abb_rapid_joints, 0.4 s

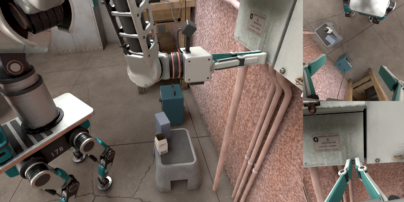R joints 25 127 -76 131 -4 -99 6, 391 -787 930, 70 -71 0, -70 -69 15, 10. L joints 141 3 -96 90 -91 105 -129, 492 -56 985, 1 0 -100, 0 100 0, 144. Torso joints 150. Camera -75 -892 1129, 56 58 -59, 67 -74 -9
T_ROB_R: MoveAbsJ [25.3,126.7,-75.8,131.0,-4.1,-98.5,6.2], vmax, fine, tool0;
T_ROB_R: g_MoveTo 10.3;
T_ROB_L: MoveAbsJ [141.3,2.9,-95.8,89.7,-91.5,105.0,-128.9], vmax, fine, tool0;
T_ROB_L: g_MoveTo 144.0;
Set_torso [149.7];

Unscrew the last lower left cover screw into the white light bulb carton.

T_ROB_R: MoveAbsJ [4.5,131.3,-67.2,131.1,5.5,-109.0,-34.7], vmax, fine, tool0;
T_ROB_R: g_MoveTo 0.0;
T_ROB_L: MoveAbsJ [141.3,3.0,-95.8,89.7,-91.5,105.0,-128.9], vmax, fine, tool0;
